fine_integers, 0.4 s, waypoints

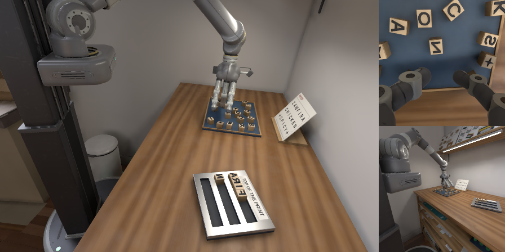R 623 -5 91, -3 -7 -100, -43 -90 8, 30, tips 0 -27 176, 30 124 157, 0 26 178, -30 125 157. Base. Camera 282 -809 484, 19 83 -53, 98 -20 5
62320,-506,9070,29880,-6791,-235,2976,0,-2722,17612,3034,12441,15707,0,2583,17813,-3034,12500,15655,0,0,0

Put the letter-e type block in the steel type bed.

66364,10380,8956,27104,-14795,-417,2979,0,-2670,17607,3034,12376,15749,0,2594,17808,-3034,12507,15647,11,0,5
